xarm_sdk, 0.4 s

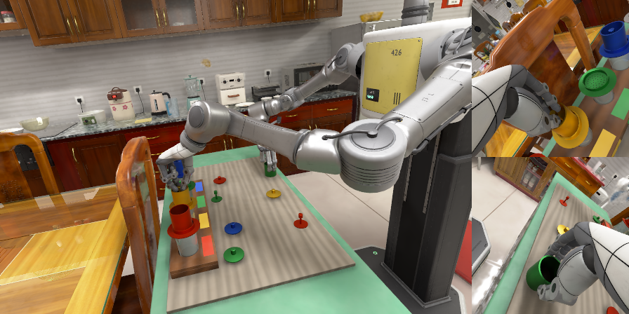R 450 -213 52, 0 0 -100, 13 99 0, 42, tips 14 21 134, 26 79 135, 7 78 135, -11 45 63. L 797 51 164, 8 -4 -100, -87 49 -9, 3, tips 17 -40 134, 26 -60 135, 7 -58 135, -11 -47 60. Base. Camera 732 712 485, -14 -92 -37, -97 20 -11
right.set_servo_cartesian([449.9, -212.9, 52.0, 179.7, 0.1, 172.5])
right.set_gripper_position(342)
right.move_thumb(13.7, 20.5, 133.9)
right.move_index(25.8, 78.8, 135.1)
right.move_middle(7.0, 78.2, 135.0)
right.move_ring(-10.6, 44.5, 62.6)
left.set_servo_cartesian([796.8, 51.1, 164.2, -174.7, 0.1, -119.2])
left.set_gripper_position(22)
left.move_thumb(16.8, -40.2, 134.2)
left.move_index(26.2, -59.6, 135.3)
left.move_middle(6.8, -58.5, 135.0)
left.move_ring(-10.8, -47.1, 60.0)
base.move(0.0, 0.0, 0.0)

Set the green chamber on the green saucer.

right.set_servo_cartesian([449.8, -212.9, 51.1, 179.8, 0.1, 172.5])
right.set_gripper_position(224)
right.move_thumb(13.8, 32.0, 132.7)
right.move_index(24.9, 72.5, 134.1)
right.move_middle(7.0, 73.0, 133.9)
right.move_ring(-10.6, 46.2, 60.2)
left.set_servo_cartesian([796.9, 51.2, 164.2, -174.7, 0.1, -119.2])
left.set_gripper_position(38)
left.move_thumb(16.8, -39.6, 133.7)
left.move_index(26.2, -60.8, 135.4)
left.move_middle(6.9, -59.5, 135.0)
base.move(0.0, -0.1, 0.0)
